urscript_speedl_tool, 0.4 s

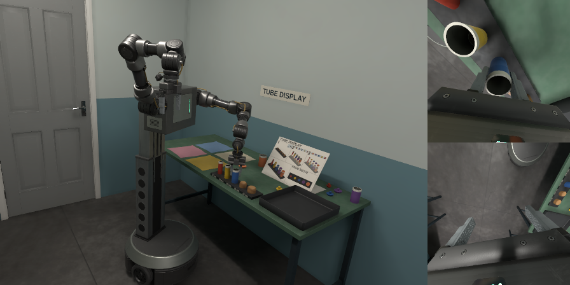R -179 265 1317, 0 100 0, 46 0 89, 110. L 198 756 1781, 0 100 0, 99 0 -17, 44. Base. Camera 1636, 2 30 95, 100 -7 0

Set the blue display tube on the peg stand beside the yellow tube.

speedl(in_tool([0.000, 0.000, 0.000, 0.00, 0.00, 0.00]), a=5) # right
rq_move(0) # right
speedl(in_tool([0.001, 0.001, 0.000, 0.00, 0.00, 0.00]), a=5) # left
rq_move(61) # left
set_base([0.000, 0.000, 0.000])
